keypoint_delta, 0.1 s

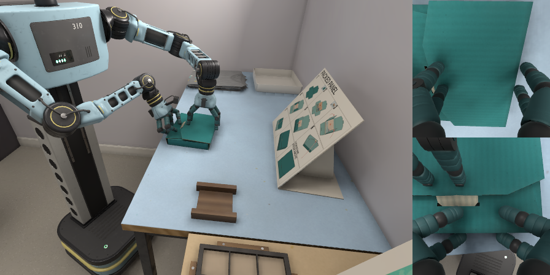R -112 513 815, 51 85 -10, -19 0 -98, 39, tips 19 -28 112, 19 28 112, -19 27 111, -19 -27 111. L 0 486 838, -6 100 1, 98 6 -19, 101, tips 19 60 132, 19 -57 131, -19 -58 132, -19 58 131. Base. Camera 532, 1 56 83, 100 -3 0

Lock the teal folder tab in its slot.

R502504499499501504498501495t500498500i500502501m500501500r500499500 L512507497475506505486489503t500499500i500501500m500502500r500500501 B500500500
